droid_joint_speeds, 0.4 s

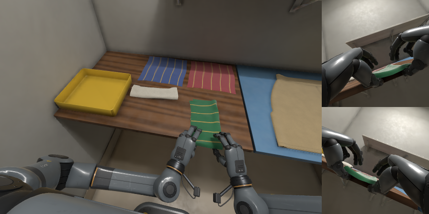R joints 45 71 -115 114 -80 -83 156, 420 -151 15, 79 37 -50, 53 1 85, 41, tips 17 17 124, 26 75 124, 6 74 124, -13 40 67. L joints 21 33 -84 102 -80 -69 126, 423 -70 19, 78 -38 -50, -55 -3 -84, 44, tips 17 -15 124, 26 -77 125, 6 -75 125, -13 -40 67. Torso joints 597. Base. Head 11 50. Camera 125 15 547, 62 13 -77, 20 -98 0

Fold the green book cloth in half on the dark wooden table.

[0.01, 0.05, 0.00, 0.07, -0.01, 0.01, -0.03, 0.70, 0.000, 0.014, 0.000, -0.001, -0.011, 0.000, 0.000, -0.013, 0.000, 0.000, 0.000, 0.000, -0.01, 0.01, 0.01, 0.06, 0.01, 0.00, -0.05, 0.68, 0.000, -0.015, 0.000, -0.004, 0.014, 0.000, 0.000, 0.014, 0.000, 0.000, 0.000, 0.000, 0.000, 0.000, 0.000, 0.000, 0.00, 0.00]
